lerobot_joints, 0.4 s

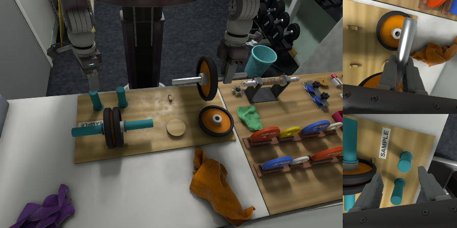R joints 8 31 30 104 -27 8 -94, 427 -254 175, 12 -8 -99, -92 -39 -8, 65. L joints 3 30 22 95 2 15 -95, 529 208 250, 29 0 -96, 96 0 29, 17. Torso joints 884. Base. Camera 948 -121 744, -51 19 -84, 20 98 10
{"right_j1.pos": 7.9, "right_j2.pos": 30.8, "right_j3.pos": 30.1, "right_j4.pos": 104.3, "right_j5.pos": -27.3, "right_j6.pos": 7.8, "right_j7.pos": -93.7, "right_grip.pos": 69, "left_j1.pos": 2.6, "left_j2.pos": 29.9, "left_j3.pos": 22.4, "left_j4.pos": 95.2, "left_j5.pos": 2.5, "left_j6.pos": 15.5, "left_j7.pos": -94.8, "left_grip.pos": 18, "t1.pos": 884.0, "forward.pos": 0.0, "left.pos": 0.0, "turn_left.pos": 0.0}

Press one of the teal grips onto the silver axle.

{"right_j1.pos": 11.4, "right_j2.pos": 44.6, "right_j3.pos": 18.0, "right_j4.pos": 102.7, "right_j5.pos": 0.6, "right_j6.pos": 14.8, "right_j7.pos": -124.5, "right_grip.pos": 69, "left_j1.pos": 2.8, "left_j2.pos": 28.9, "left_j3.pos": 24.3, "left_j4.pos": 94.2, "left_j5.pos": 4.0, "left_j6.pos": 15.6, "left_j7.pos": -96.3, "left_grip.pos": 0, "t1.pos": 886.2, "forward.pos": 0.1, "left.pos": 0.2, "turn_left.pos": 0.0}
